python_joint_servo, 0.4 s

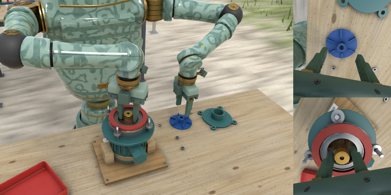R joints 104 12 -97 93 -116 101 -92, 457 -3 179, 0 0 -100, 63 78 0, 36. L joints 100 61 -115 129 100 -85 4, 368 259 78, 1 0 -100, 100 -1 1, 64. Torso joints 311. Base. Camera 1072 -221 720, -74 34 -58, 39 92 4
right.servo_j([1.815, 0.217, -1.701, 1.632, -2.017, 1.754, -1.602])
right.gripper.move(0.036)
left.servo_j([1.751, 1.069, -2.006, 2.248, 1.740, -1.481, 0.065])
left.gripper.move(0.064)
torso.move(0.311)
base.move(0.000, 0.000, 0.000)

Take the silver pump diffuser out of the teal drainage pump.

right.servo_j([1.806, 0.216, -1.706, 1.630, -2.023, 1.745, -1.598])
